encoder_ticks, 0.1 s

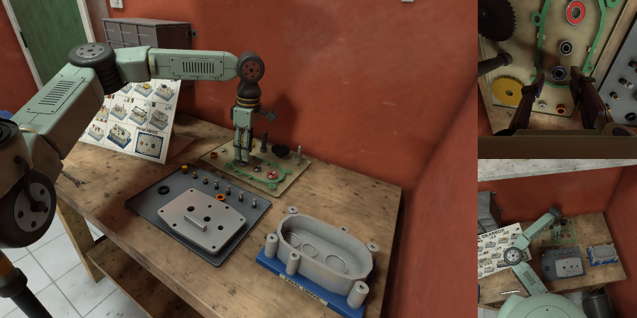R joints -67 108 90 92 72 89 27, 734 182 53, 0 -1 -100, -78 -63 1, 46. Torso joints 614. Base. Camera 410 -372 432, 40 74 -54, 89 -46 4
1284,3275,3074,3090,2865,3063,2353,46,614,0,0,2048

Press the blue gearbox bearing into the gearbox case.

1284,3274,3074,3093,2867,3060,2354,46,614,0,0,2048
